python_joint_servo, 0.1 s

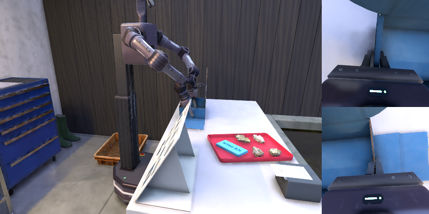R joints 62 35 -108 100 -39 -47 -47, 443 -99 836, 42 3 -91, 9 -100 0, 2. L joints 56 42 -96 97 -53 -38 -41, 427 162 822, 22 2 -98, 9 -100 0, 24. Torso joints 851. Base. Camera 653 -1456 1342, -29 90 -31, 95 30 -2
right.servo_j([1.084, 0.618, -1.881, 1.751, -0.681, -0.828, -0.817])
right.gripper.move(0.002)
left.servo_j([0.973, 0.733, -1.673, 1.694, -0.927, -0.669, -0.713])
left.gripper.move(0.024)
torso.move(0.851)
base.move(0.000, 0.000, 0.000)

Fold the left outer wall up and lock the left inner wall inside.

right.servo_j([1.085, 0.621, -1.881, 1.754, -0.680, -0.828, -0.817])
right.gripper.move(0.021)
left.servo_j([0.972, 0.732, -1.673, 1.693, -0.926, -0.670, -0.713])
left.gripper.move(0.000)
